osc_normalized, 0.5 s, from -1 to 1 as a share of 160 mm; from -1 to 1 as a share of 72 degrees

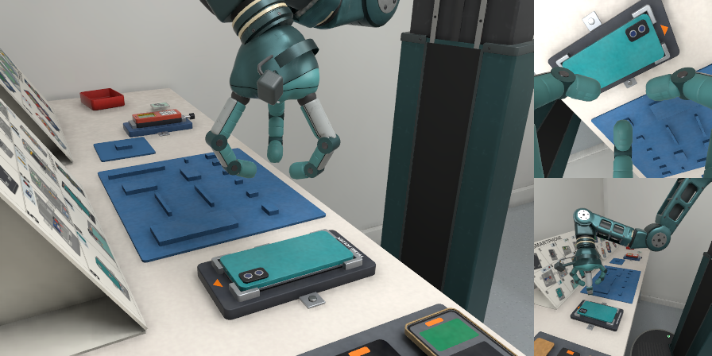R 458 99 145, 0 0 -100, 28 -96 0, 44, tips 0 -30 136, 26 15 137, -27 15 137. Base. Camera 807 496 369, -59 -70 -40, -76 65 0

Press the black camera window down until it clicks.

done
